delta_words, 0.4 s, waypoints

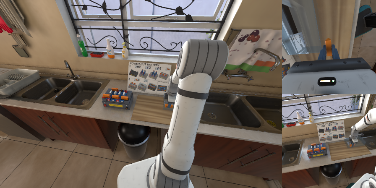R 216 572 520, 1 100 0, -16 0 -99, 17. Base. Camera 673, 0 66 75, 100 0 0

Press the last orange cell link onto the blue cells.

R left 137 up 22 away 62 tipaway 0 close 17 B500500500
